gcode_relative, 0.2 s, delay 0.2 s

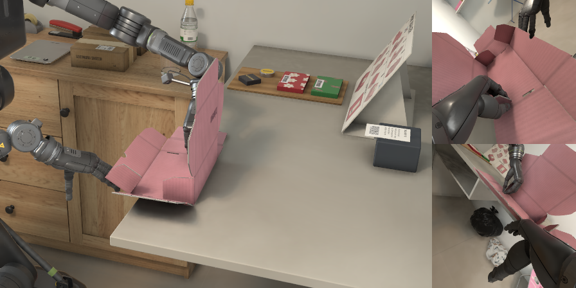R 339 -77 813, 21 11 -97, 86 46 24, 96, tips 15 -12 123, 21 106 124, 4 107 125, -13 107 122, -29 105 102. L 540 116 857, 8 -1 -100, -8 100 -2, 0, tips 15 -40 124, 21 -53 124, 4 -52 125, -13 -52 121, -28 -51 109. Base. Camera 997 -1363 1680, -23 86 -46, 96 28 4

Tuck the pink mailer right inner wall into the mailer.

T1 G91 G1 X13.6 Y-1.8 Z17.5 A-2.9 B5.2 C-0.2 S96.0
